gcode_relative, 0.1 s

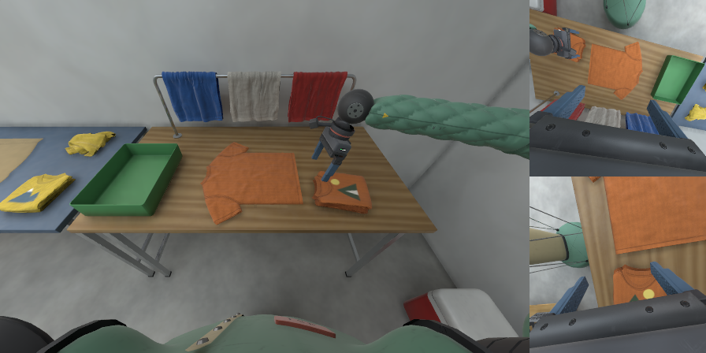R 587 -193 189, -10 26 -96, 99 6 -9, 110. L 639 60 633, 0 0 -100, 0 100 0, 110. Base. Head 0 46. Camera 143 -2 606, 69 0 -73, 0 -100 0

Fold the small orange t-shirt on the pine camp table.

T1 G91 G1 X-2.1 Y4.0 Z-4.9 A-1.4 B-0.5 C-0.2 S110.0
